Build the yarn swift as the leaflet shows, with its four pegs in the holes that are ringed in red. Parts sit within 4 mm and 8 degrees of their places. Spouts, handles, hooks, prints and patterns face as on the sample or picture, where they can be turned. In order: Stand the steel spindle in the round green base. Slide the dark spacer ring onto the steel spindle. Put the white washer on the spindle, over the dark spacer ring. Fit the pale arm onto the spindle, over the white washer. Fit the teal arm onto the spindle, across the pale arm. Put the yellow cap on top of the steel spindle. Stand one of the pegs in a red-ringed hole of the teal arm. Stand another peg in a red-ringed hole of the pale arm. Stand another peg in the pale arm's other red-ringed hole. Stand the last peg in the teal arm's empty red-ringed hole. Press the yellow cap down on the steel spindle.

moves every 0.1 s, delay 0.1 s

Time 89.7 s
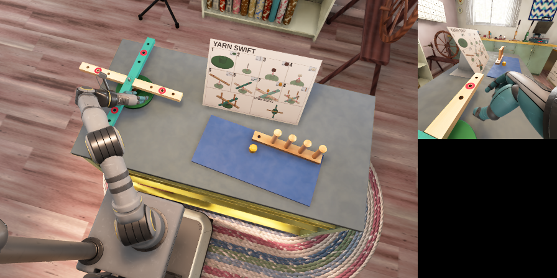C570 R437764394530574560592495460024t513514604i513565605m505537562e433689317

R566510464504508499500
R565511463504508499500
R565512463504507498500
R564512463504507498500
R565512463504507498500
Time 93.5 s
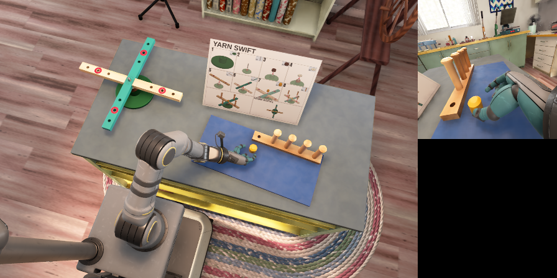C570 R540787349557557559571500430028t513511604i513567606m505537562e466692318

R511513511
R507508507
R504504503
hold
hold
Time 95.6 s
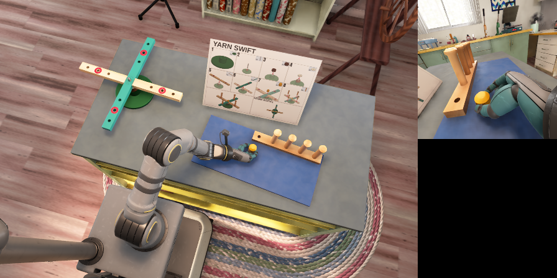C570 R543790352557557559572500431015t513519604i512557605m505537557e468696320

Rt501511498m500500498
hold
Rm500500498
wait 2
R500498500m500501498
R500495500
R500490500
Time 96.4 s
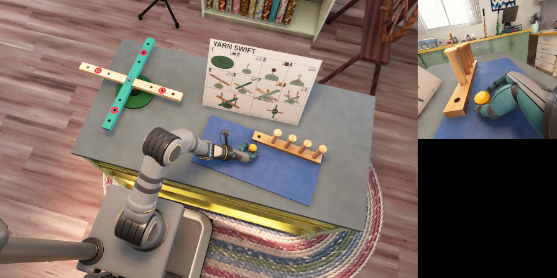C570 R543790352557557559572500431015t513519604i512557605m505537553e468696320

R500485500
R498480502500499500500
R494477504500497500500
R486476509500492500500
R478478515500488500500
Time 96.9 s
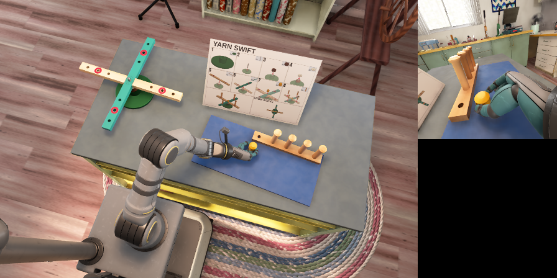C570 R542783353556557560573500432016t513519604i512557605m505538552e466690316

R468480522500482500500
R461482527500478500500
R455483530500475500500
R453484532500474500500
R451484534500474500500
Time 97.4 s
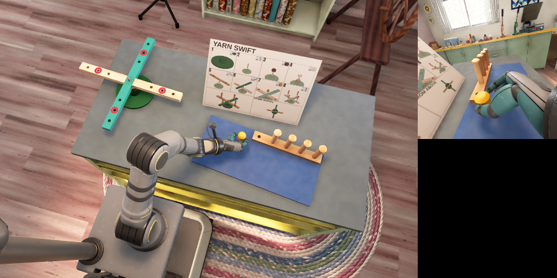C570 R527775362538557573589500454016t513519604i512557605m505538552e460682309

R451484534500474500500
R451484535500474500500
R451485535500474500500
R450485535500474500500
R450485534500474500500
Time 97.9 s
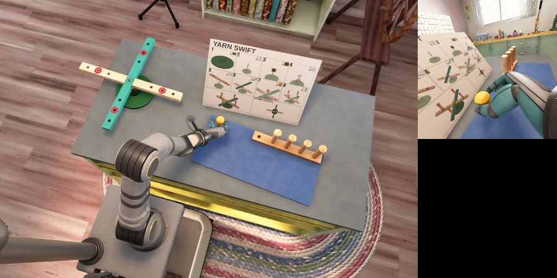C570 R508770375513557581599500485016t513519604i512557605m505538552e456678304

R449486533500474500500t500511497
R450486532501474500500
R450487531501474500500
R450487529500474501500
R451488528500474500500
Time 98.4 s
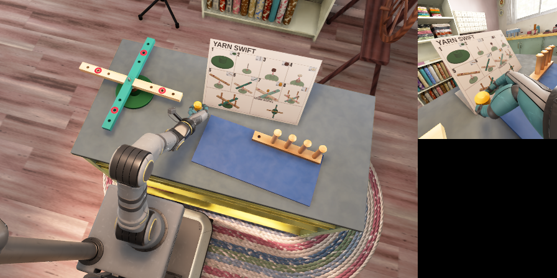C570 R486764388483557580598500521015t512519604i512557605m505538552e454676301

R451488527500474500500
R451490527500474500500
R451491526500474501500
R451492525500474501500
R451492525500474500500
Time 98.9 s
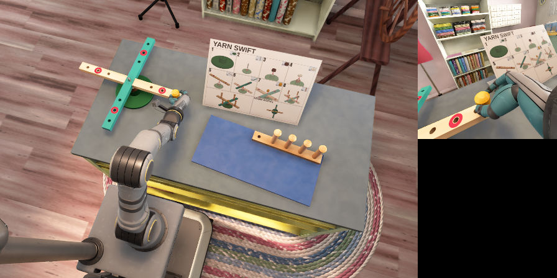C570 R462760399453557567582500557015t512519604i512557605m505538552e455676301

R452493525500474500500
R452494525500473500500
R451495525500473500500
R451496526500473500500
R451497526500474500500e520523523
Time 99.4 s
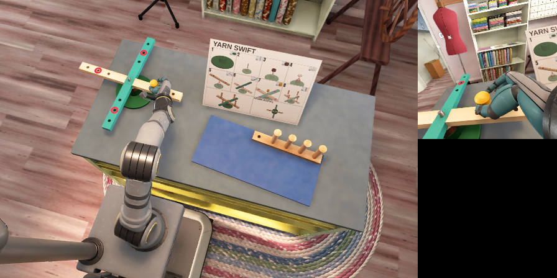C570 R443757407434558548559500581015t512519604i512557605m505538552e460679305

R453498527500475501500e519527526
R456500526501476501500
R460504524501478500500
R468508519500482500500
R476510513500487500500
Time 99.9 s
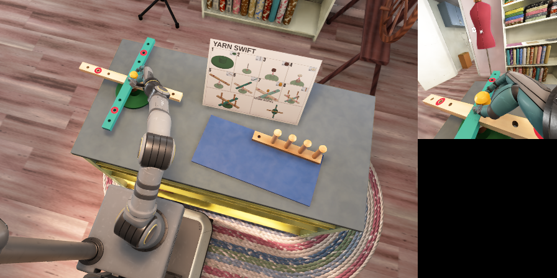C570 R422757417421557521525500597015t512519604i512557605m505538552e465692318

R486510507
R493508503500497500500
hold
hold
hold
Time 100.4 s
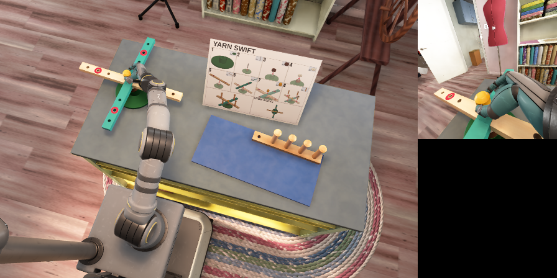C570 R417761420419557513516500599015t512519604i512557605m505538552e464695321

R501500500
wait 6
R501499499
hold
hold
hold
R500501500
R500502500501500501500
R500504500
